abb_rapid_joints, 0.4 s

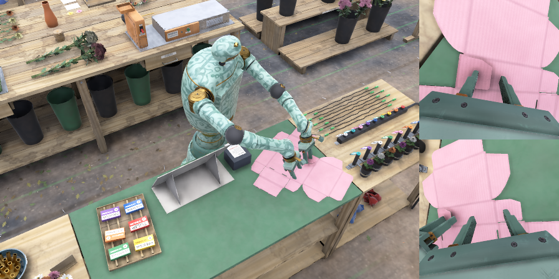R joints 105 30 -121 76 -102 49 -141, 653 -188 80, 38 16 -91, -1 -98 -18, 61. L joints 74 -5 -66 39 71 -73 54, 668 -25 27, 35 -22 -91, -16 -97 17, 47. Torso joints 292. Base. Camera 859 -1457 1632, -35 59 -73, 87 50 -1
T_ROB_R: MoveAbsJ [105.1,30.0,-120.7,76.1,-101.6,48.9,-141.1], vmax, fine, tool0;
T_ROB_R: g_MoveTo 61.0;
T_ROB_L: MoveAbsJ [74.3,-5.2,-65.8,39.0,70.8,-72.7,54.1], vmax, fine, tool0;
T_ROB_L: g_MoveTo 47.1;
Set_torso [292.1];
Set_base [0.0,0.0,0.0];

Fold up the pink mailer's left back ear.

T_ROB_R: MoveAbsJ [99.8,24.4,-118.4,70.5,-100.9,45.6,-140.1], vmax, fine, tool0;
T_ROB_R: g_MoveTo 47.8;
T_ROB_L: MoveAbsJ [73.9,-5.7,-65.5,36.7,71.2,-71.3,52.1], vmax, fine, tool0;
T_ROB_L: g_MoveTo 48.1;
Set_base [0.0,-0.1,0.0];
